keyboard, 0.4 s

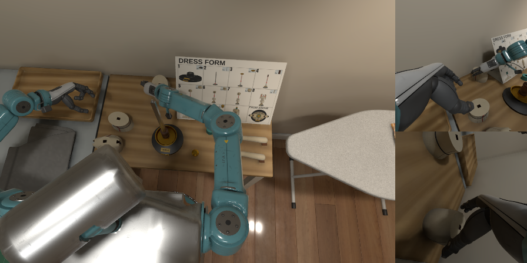R -182 1024 560, 18 80 58, -96 0 29, 96, tips 15 -12 123, 24 105 124, 6 107 126. L -414 872 417, 55 82 -13, -24 0 -97, 32, tips 15 -14 124, 15 -79 126, 6 -43 74. Base. Camera 1095, -1 95 33, 100 1 0

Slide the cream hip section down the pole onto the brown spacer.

R> d4 f17 w12 x16 thumb 0 12 1 index 0 -13 1 middle 0 -12 0
